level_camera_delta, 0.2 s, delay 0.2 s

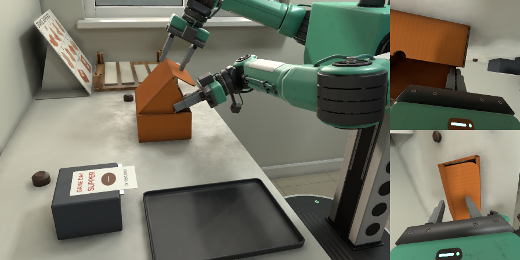R -59 234 935, -44 90 -7, 88 44 17, 52. L -37 323 820, -89 42 -17, 19 0 -98, 2. Base. Camera 421, 1 43 90, 100 -2 0

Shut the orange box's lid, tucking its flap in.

R490525499500500502501 L500499500501500498498 B500500500
